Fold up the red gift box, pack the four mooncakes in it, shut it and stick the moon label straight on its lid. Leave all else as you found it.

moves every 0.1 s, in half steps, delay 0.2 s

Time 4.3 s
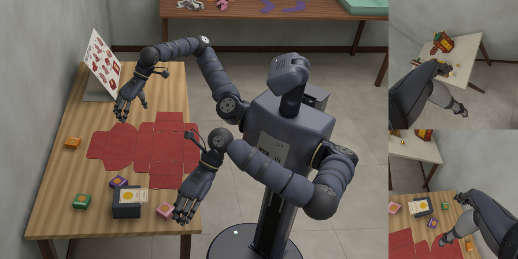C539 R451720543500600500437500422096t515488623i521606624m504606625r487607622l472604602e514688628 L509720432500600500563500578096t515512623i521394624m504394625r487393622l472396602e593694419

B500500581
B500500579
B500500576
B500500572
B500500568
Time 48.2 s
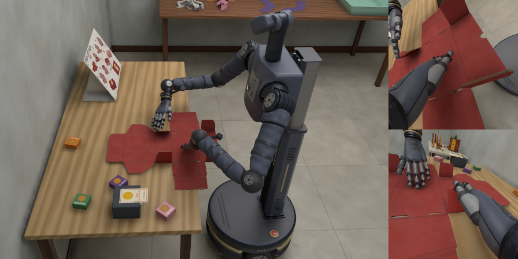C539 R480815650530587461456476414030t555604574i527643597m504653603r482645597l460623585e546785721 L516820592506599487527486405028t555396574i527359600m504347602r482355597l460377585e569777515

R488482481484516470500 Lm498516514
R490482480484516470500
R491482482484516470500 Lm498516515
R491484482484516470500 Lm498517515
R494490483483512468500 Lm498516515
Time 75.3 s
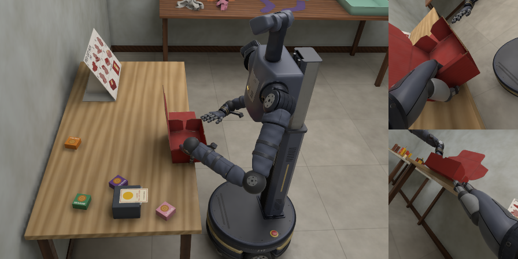C539 R537849686452563439459423451030t555604575i527643597m504654602r482644597l461620589e622789707 L509818587499600503511503401005t517459623i522439625m504438624r487437621l472439609e571776514

R454466505502498499500
R470444509505490497500
R486428511507482496500m500501499e509472553
R485428507507474496500e492472566
R479434501505466497500
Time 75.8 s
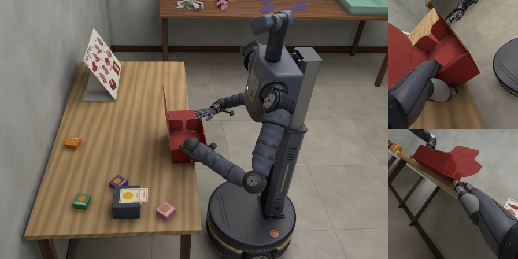C539 R523843689451563440461422451030t555604575i527643597m504653602r482644597l461620589e615791710 L509818587500600503511503401006t517459623i522439624m504438624r487437621l472439609e571776514

R474440495503464498500m500501498
R474444488501464497500
R473446479499462498500 Li499502500
R471448473500462500500m500501499
R472452466500462500500 Lt500490497i499504500
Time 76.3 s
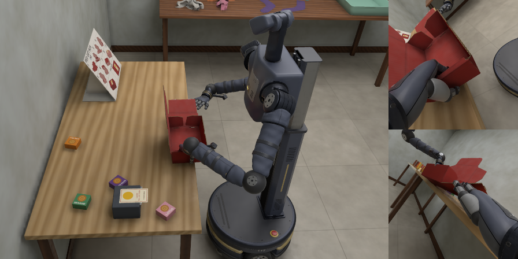C539 R519826689472567431475426438030t555604575i527643597m504653602r482644597l461620589e607786727 L509817587500600503511503401007t517461624i521440624m504438624r487437621l473440609e571776514

R473456456500464500500m501501499
R474458443500468500500l500502497e432500512
R476460430500472500500e436504502
R476466423500474500500
R480478430500478500500
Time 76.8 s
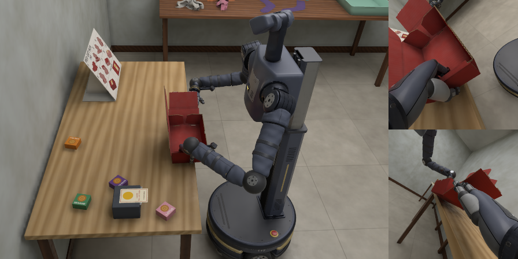C539 R513813678497567426498426433030t555604575i527643597m505653602r482644597l461620589e588785734 L509817587500600503511503401007t516462624i521442624m504438624r487437621l473440609e571776514

R488490458502488499500m499500499
hold
R497500499500500500500m499501499
hold
hold
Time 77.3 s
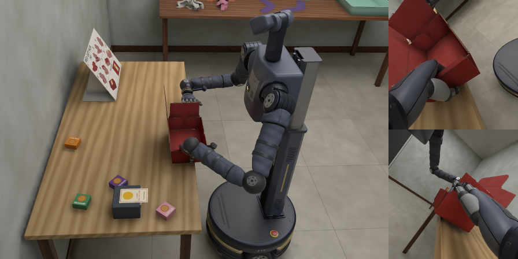C539 R510808665509567426508426433030t555604575i527643597m505653602r482644597l461620589e576787731 L509818587500600503511503401006t516460624i521441625m504438624r487437621l473440609e571776514

R499502498m499500500
hold
Rm499499501
R496504498
Rm500500501
hold
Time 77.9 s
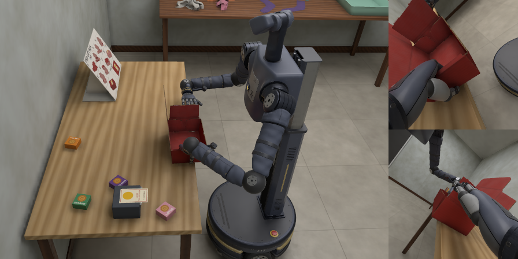C539 R510808665509567426508426434030t555604575i527643597m504653602r482644597l461620589e576788731 L509818587500600503511503401006t516460624i521440625m504438624r487437621l472440609e571776514

hold
Rt501500500i500499501m500499500
Rt514488507i499494508m500498502r500499501 Lt500493497
Rt523462524i497483516m500486511r501493508
Rt509433540i495475520m500471518r503484514l503497504
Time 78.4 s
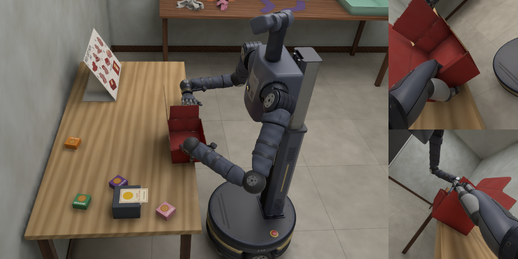C539 R510808665509567426508426434030t557603575i527643597m504653603r482644597l461620589e576788731 L509818587499600503511503401006t516460623i521440625m504438624r487437621l472440609e571776514

Rt470414543i496475517m500464518r504470520l507490510
Rt441421525i497481509m500471509r503477514l509488510
Rt450454508i499490504m500482503r502482508l506492507
Rt473477497m500489501r501490503l504494504
Rm500493501r501494502
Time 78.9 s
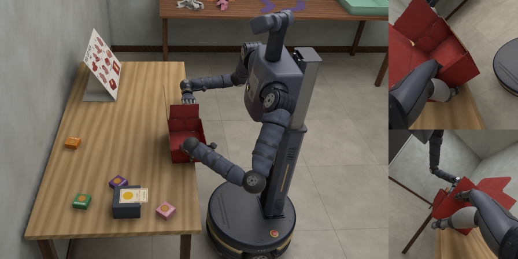C539 R510808665509567426508426434093t532502626i521608623m504611625r487615619l470608600e576788731 L509818587500600503511503401006t516460623i521440625m504438624r487437621l472440609e571776514

R499500498t496495498m500497500
Rt498498500m500502500
hold
Rm500503500
hold
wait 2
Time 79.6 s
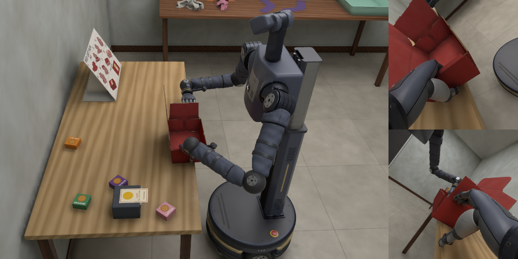C539 R510808665509567426508426434096t515488623i521605624m504606626r488607622l472605602e576788731 L509818587500600503511503401006t516460623i521440625m504438624r487437621l472440609e571776514

Rm500502500
hold
Lt500494498i500504498
R491492494t500512502i500490502m500493500r500492500l500495503
R476472484t500515502m500489500r500488500l500491505
R464454475t500507501m500489500r500489500
R460448473t500503500i500497500m500496500r500496500l500493503
R468454463t499502499i500498499m500496499r500496500
R488468439504500500500i500498499
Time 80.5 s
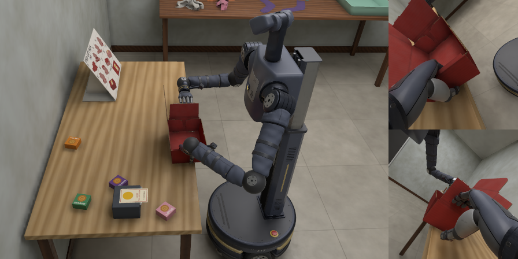C539 R505801661509567426508426433080t515500625i521594626m504594626r488595622l472596607e571788730 L509818587499600503511503401006t516460623i521440624m504438624r487437621l472440609e571776514

R503484432508500502500t500502500i500501500m500499500
R505500447510500501500i500501500m500499500
R504510465510500501500
R501512471508500502500
R500512474510500501500m500501501
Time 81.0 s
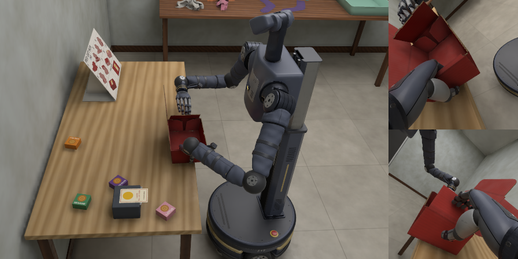C539 R503796648509571431509430429073t515503625i521591626m504591625r488592622l472593608e565789727 L509818587499600503511503401006t516460623i521440624m504438624r487437621l472440609e571776514

R502514480513502502500
R500514486513500502500m499502501e492492510
R500512488514500500500e487492510
R500512488517500501500
R499518491523500502500
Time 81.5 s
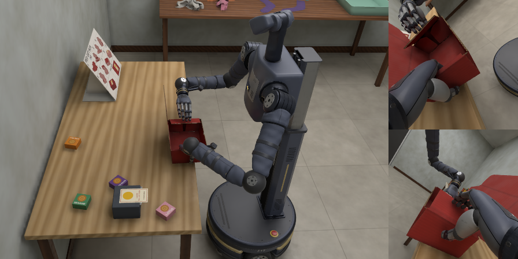C539 R504799643508578438510438422074t515503625i521592625m504591625r488592622l472593608e563788726 L509818587499600503511503401006t516460623i521440624m504438624r487437621l472440609e571776514

R498520497526500505500
R499522498528500504500
R499518498523500502500
R497510499512500500500i500499500m501499500
R497504499
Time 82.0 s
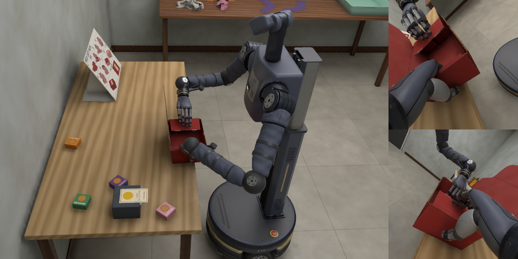C539 R504804643505590457511456411075t515503625i521592625m503593626r488592622l472593608e558786729 L509818587499600503511503401006t516460623i521440624m504438624r487437621l472440609e571776514

hold
Rm500498500
R499504498503500501500t500506500m500501500r500493500l501488501
R497508499508500502500t500510500m500501500r500488500l501484501
R496510498513500502500t500510500m500501500r500488500l500486501
R496512498513500502500t500510500r500501500l500487500
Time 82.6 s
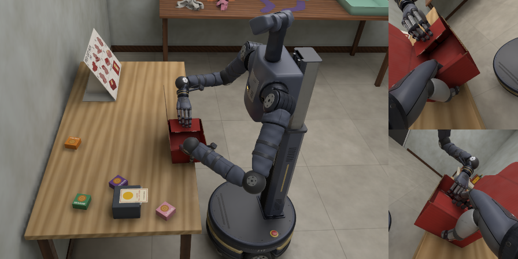C539 R504805643505591460511460409073t515504625i521592625m504593625r488590622l472589609e557785729 L509818587499600503511503401006t516460623i521440624m504438624r487437621l472440609e571776514

R496512500513500502500t500509500l500495500
R496512500513500502500t500509500l500495500
R494514499512500500500t500498500l500505501
R497518499509502499500t500502499i499495501m500498500r500498500l500517500
R498522501509502499500l500515500
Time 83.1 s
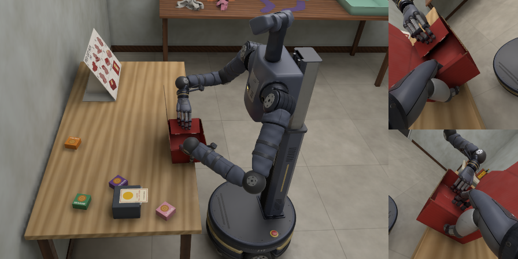C539 R503807643503595470512470405059t515519625i521592625m504594625r488587622l473572609e554784729 L509818587499600503511503401006t516460623i521440624m504438624r487437621l472440609e571776514

R499522503507500500500t500505499i500495500m500497500r500499500l500508499
R497520502507500500500i500496500r500499500
R497520502507500500500t500503500i500496500m500498500l500501500
R498518501507500500500t500503500i500496500m500498500
R498512501506500501500m500498500
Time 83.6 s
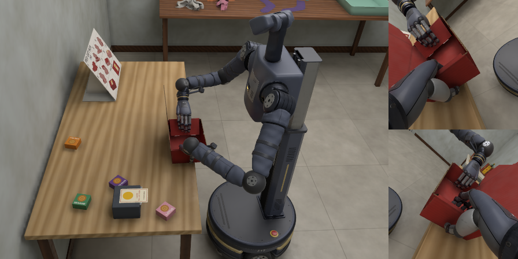C539 R503812644502597477512477403053t515522624i521588626m504591625r488586622l473587609e553784728 L509818587499600503511503401006t516460623i521440624m504438624r487437621l472440609e571776514

R498508501506500501500t500503500i500496500m500497500l500501500
R498508501507500500500i500496500r500499500l500502499
R498508501507500500500t500503500i500496500m500498500
R498508501507500500500t500504499i500495500m500497500
R498506501t500505499i500494500r500499500
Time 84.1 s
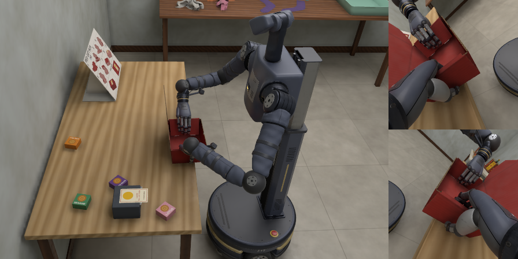C539 R503815645502598483512483402046t516525624i521585625m504587625r488585622l473589609e553784728 L509818587499600503511503401006t516460623i521440624m504438624r487437621l472440609e571776514

Rt500506499i500494500m500497500l499503499
Rt500507499i500494500m500497500r500498500
Rt500508498i500493499m500497499
R499502498t501510497i500493499m500496499r500498500 Li500504500l501501499
R499502498t501511497i500493499r500498500
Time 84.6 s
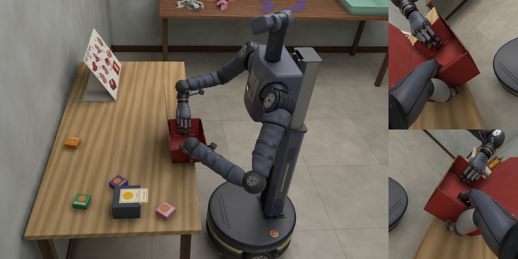C539 R503816645502599486512486402038t516529623i521581626m504583625r488584622l473587610e552784728 L509818587499600503511503401006t516460623i521440624m504438624r487437621l472440609e571776514

Rt501512497i500493500m500497500
R499502498t501513497i500493500m500497500r500498500
R498502501t501514496i500493499m500497500r500498500 Ll500499500
R498500501t501515496i500492499m500497500r500497500
R498500501497500499500t501515495i500491498m500497499
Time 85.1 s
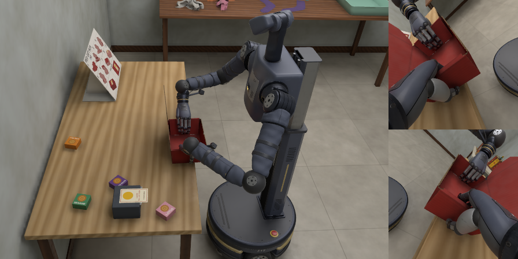C539 R503816646501599486512486402030t516532623i521576625m504578625r488581622l473588610e552783728 L509818587499600503511503401006t516461623i521441624m504438624r487437621l473440609e571776514

R500500500t501515495i500491499m500497500r500497500l499502499 Li499504499l499499501
R500498500496500500500t502516494i499492498m500497499r500497500
R499498498494498499500t502516494i499491498m500497500r500497499
R497498499t502516494i500489498m500497500r500497499
R498498501t502517494r500497500 Lt501493498l500502500
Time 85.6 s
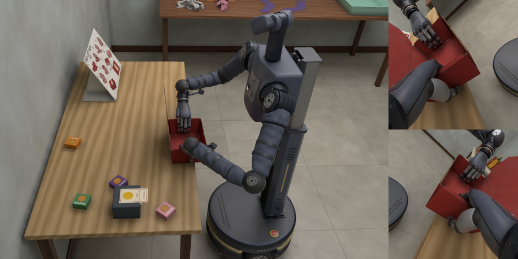C539 R502816647501599484512484402020t516538622i521572625m504574624r488577622l473587610e553783729 L509818587500600503511503401006t516461623i521441624m504438624r487437621l473438609e571776514

R498498501t502518493i500487497m500496499l499503499
R499498503t502519492i499486496m500495498r500497500
R498498504t502520491i499485496m500494498r500497500
R498498504t502520491i499485496r500497500l500502499
R496496505t502520491i500484496m500495499r500497500
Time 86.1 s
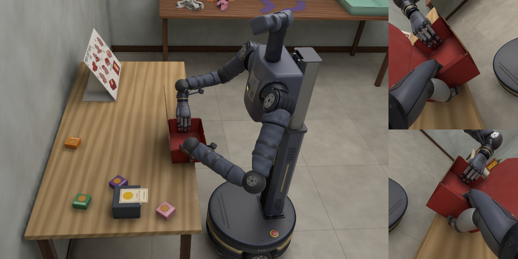C539 R503816648502599483513483402016t516540622i521571625m504572624r488573621l473586610e553783730 L509818587500600503511503401006t516460623i521441624m504438624r487437621l472440610e571776514

R497496507t502521490m500495499r500497499
R495496508t503522490i500484496m500495499r500496499l499501500
Rt503523488i499483495m500494498
R495496508497504499500t503524488i499482495m500494498
Rt503524487i499482494m500494498l500499500
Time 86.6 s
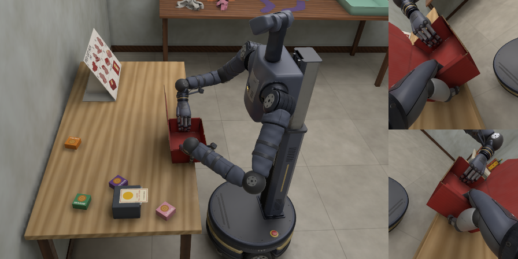C539 R503815648502599484514484402013t516542622i521569625m504570624r488570621l474587610e553782730 L509818587500600503511503401006t516460623i521440624m504438624r487437621l472439610e571776514

R494498506t503525487i499482494m500494498r500497500l500497501
Rt503526486i499482494m500494498
Rt503526485i500482494r500497499l500496501
Rt503528485i500482494m501494499r500496499l501497501
Rt503529484i500482494
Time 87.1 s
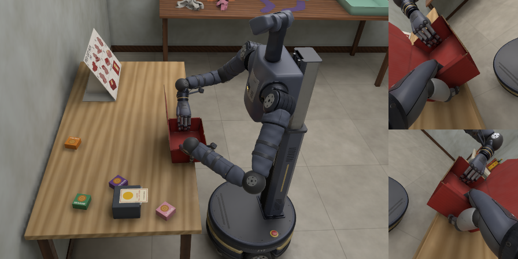C539 R503815649502599484513484402009t516544622i520567624m504567623r488568621l473589609e553782730 L509818587499600503511503401006t516460623i520440624m504438624r487437621l472439610e570776514

Rt503530483i499482494m500495499l500497501
R494494506t504531482i499482493m500494498r500498500
Rt504532481i499481493r500497500l500497501
R494494506r500497499
Rm500495498r500496499l501497501
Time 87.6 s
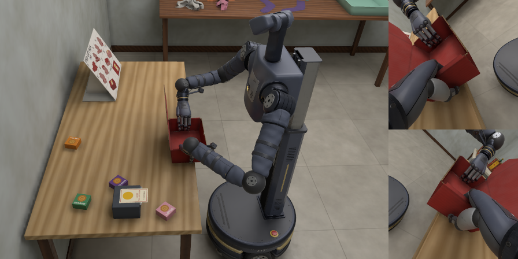C539 R503815649502599485514485402004t516545622i521563624m504564623r488565620l473588610e553782731 L508818587499600503511503401006t516460623i520440624m504438624r487437621l472439610e570776514

Ri499481493
Rm500494498
R494496506t503532481
hold
R494502506499504498500 Lt501495499
R495510503504504500500
R495514503506506501500
R497516502507504500500i499479492m500493497r500495499l500499500
R497524502509504499500
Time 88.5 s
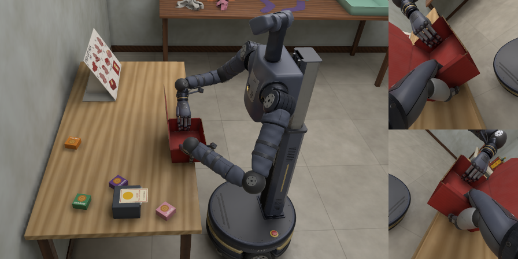C539 R502816649502599488514488402003t516546622i521564625m504564624r488564621l474587610e552782730 L508818588499600503511503401006t516459624i520440624m504438624r487437621l472439610e570776514

R496530500511502498500 Lt501495498l501502499
R497530502509502499500t505534478m500492498l499504499
hold
hold
R498510501t504531480i499480492m501493497r500495499 L501500497t502493498i500506499
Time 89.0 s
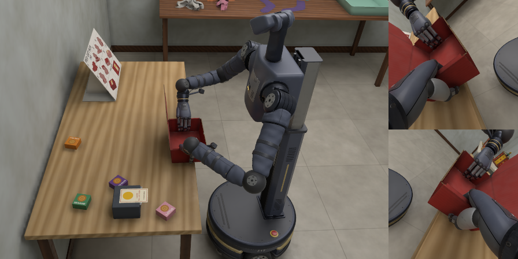C539 R502817649499600493513493401003t516546622i521564625m504564623r488564621l473583611e551782730 L509818588499600503511503401006t516459623i520440624m504437624r487437621l472439609e570776514

R497492499502500499500t503526485i499483494m500494498r500496499l500503499 L496486498500500500500t502487495i500509497m501502499
R485484495t503522488i499485495m500495498 L483478496i500512496m501503499l500502499
R474478492498500501500t502520490i499487496m500496499r501496499l500503499 L472480494501498502500t502487495
R462486488500498500500t502518491i500488496m500497499r501497499 L463488490500496500500
R454496486t502517492i500489497 L460496489t502486495
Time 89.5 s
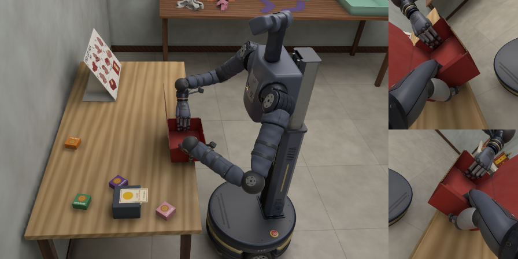C539 R502816649500600494514494401004t516546622i521564625m504565624r487565621l473586610e550782729 L508816587499600503511503401005t516459623i520440625m504438624r487437621l473439609e569776514

R468500489t502516493r500498499 L471500492
Rt501515493i499490497m501498499 Ll500501500
R503498501499500503500
Ri500491497r500498500l500503499
Rt501514493
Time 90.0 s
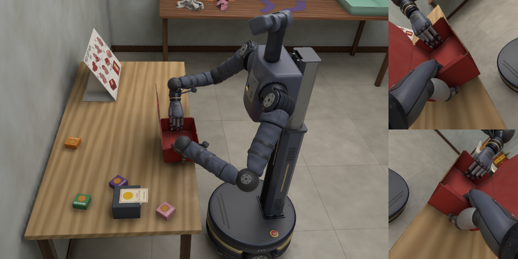C539 R493813646500600494515494401005t516545622i521565625m504565624r488565621l473586610e543781724 L499814585500600503513503401005t516459624i521440625m504439624r487437621l473439609e565775516

Rt501514494
R499500498r500497499
L504500500
hold
hold
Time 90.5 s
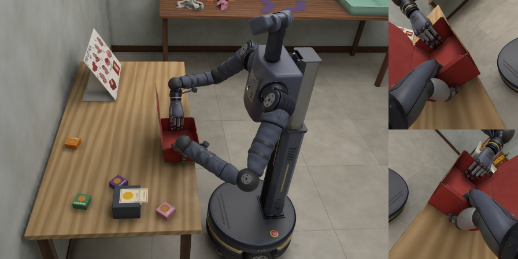C539 R493813646499600493515493401005t516545622i521565625m505566624r488565622l473587610e543781725 L500814585499600503513503401005t516459624i521440625m504439624r487437621l473439609e565775516

hold
B503500496
B511500484
B523499468
B535499453
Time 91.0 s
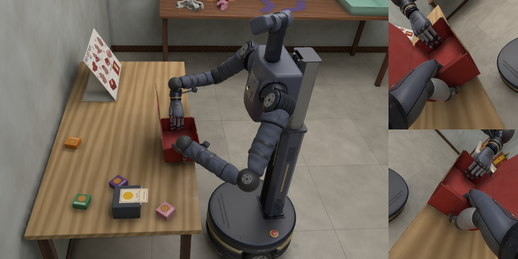C539 R493813647499600493515494401005t516545622i521565625m505566624r487565622l473587610e543781725 L500814585499600503512503401005t516459624i521440625m504439624r487437621l473439609e565775515

B544498442
R497504502 L495502503 B550497434
B552497430
R502500503 B551497433
B547497438
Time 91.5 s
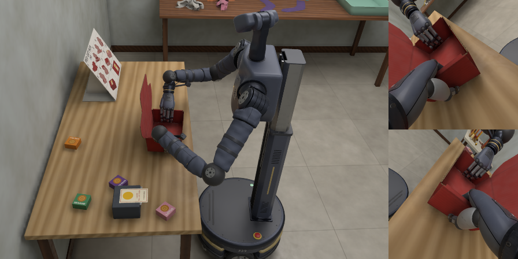C539 R478813666498600494496494400005t516545622i521565625m505566624r487565622l473588610e542781734 L474814604500600503494503400005t516459624i521440625m504439624r487437621l473439609e525775524

Li499512496 B541498446
B531499460
R503496498 B519499475
R504496495 B508499490
L506496494
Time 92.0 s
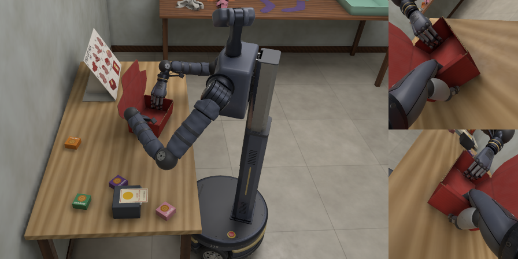C539 R465814693497600494475493403005t516546622i521565625m505566624r487565622l473588610e543781745 L448815633501600503473503404005t516459624i520440625m504439624r487437621l472439609e481775544

hold
Rt502514494i499491498m499498500
hold
R498500501
hold
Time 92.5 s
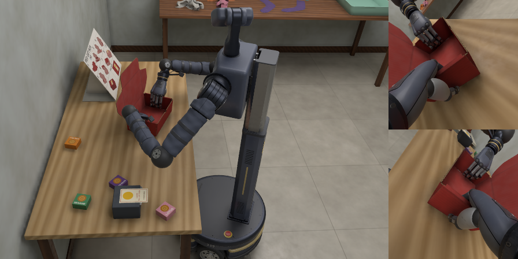C539 R465813694496600494473493404005t516546622i521565625m504566624r487565622l473588610e543781745 L447814635500600503471503404005t516459624i520440625m504439624r487437621l472439609e478775545

hold
L500500500
hold
R500502500 L500502500 B500500500
R496510500 L497510499
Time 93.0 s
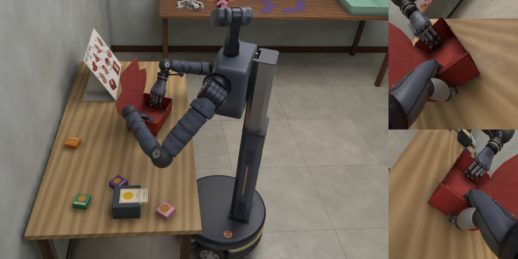C539 R465813694496600494473493404005t516546622i521565625m503566625r487565622l473588610e543781745 L446814635500600503471503404005t516460624i520440625m504439624r487437621l472439609e478775545

R493516500 L494518499
R494518501 L496518500
R498516501500500500500 L500514500t503485495i500513495m499501500
L502508499
hold
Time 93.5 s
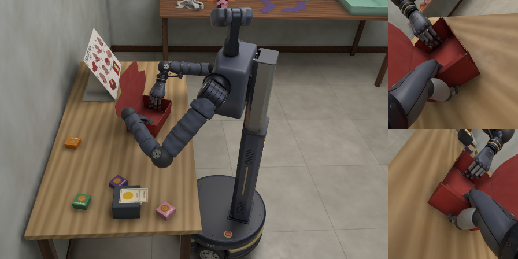C539 R464816694497600494474493404005t516546622i521565625m503566625r487565622l473588610e542782744 L446818635501600503471503404005t516459624i520440625m504439624r487437621l472439609e478776546

hold
R499504498503500498500t501510495i500493498r500498500 L503504501t502489496i500509497
R499502494505502497500t500503499i500498500m500499500r500499500l500501500 L504502502497500499500t501497499i500503499m500501500
R499500491505502497500t500499500i500501500m500501500r500501500 L505500504496500500500t500501500i500499500m500499500r500499500l500499500
R499500491505502497500t500499500i500503500m500503500r500503500l500502499 L507498503t500502500i500497500m500497500r500497500l500497500
R500498488505502497500t500498500i500504500m500505500r500504500l500503499 L507496503497500499500t500502500i500496500m500495500r500496500l500495500
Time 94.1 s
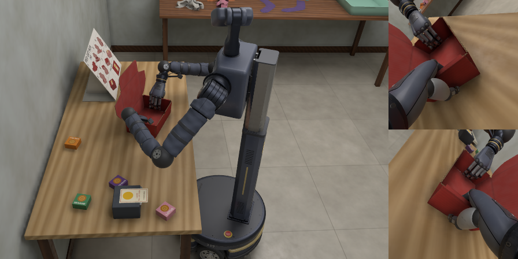C539 R464816694497600496473495404006t516544623i521565625m503565625r487565622l473588610e541782744 L446818635500600503472503404006t516460624i520440625m503439624r487437621l472439609e478776546

R500490488505502497500t500497499i500505500m500505500r500505500l500505498 L505490504497500499500t501503499i500495500m500495500r500495500l500495500
R500458493t500480500i500511500m500511500r500510500l500510496 L503458505t500516499i500487500m500487500r500487501l500489500
R499426498t500477500i500507500m500507501r500507500l500507497 L501422502t500519499m500489501r500489501l500488500
R500412500i500502500m500502500r500503500l500503499 L500406500i500494500m500495501r500495500
R497416495t499494500m501497500r500499500l500498501 L500410504t500504500r500501500
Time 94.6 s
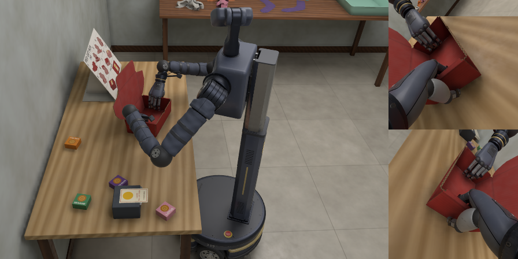C539 R463812692500600500472500404024t516534623i521572625m503573625r487572622l472594607e539781744 L447814636500600500471500404023t516470624i520432625m503431624r487429621l472432609e477775547

R482444476t499501501l500496502 L497440530
R468472456l500495502 L496472554t500497500
R474492466l500495502 L496490543i501500500
Rl500495502 L498496515t499499500m501500500
Rl500495501 L503500501
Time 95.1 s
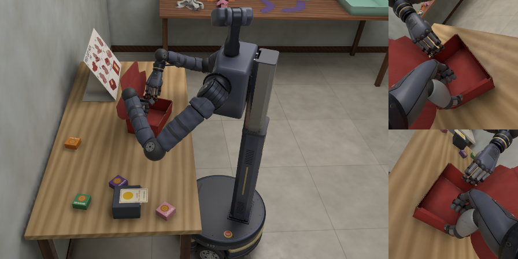C539 R460795687500600500471500404040t515519624i521574625m504574625r487575622l472594607e528777743 L447795642500600500472500404041t516482624i520426625m503426625r487425622l473423609e469770552

R502498499500500500500l500495501
Rl500495500
hold
Rl500495500
Rl500495500
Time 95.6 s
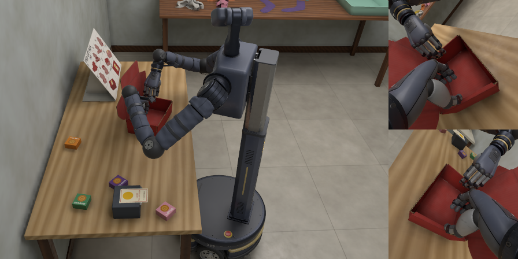C539 R459795686500600500471500404040t515519625i521574625m504574625r487575622l472585610e527777742 L447795644500600500472500404040t515481624i521426625m504426625r487425622l473423609e468770554

R503498501l500495500
Rl500496500
hold
hold
R502504499 L502502499
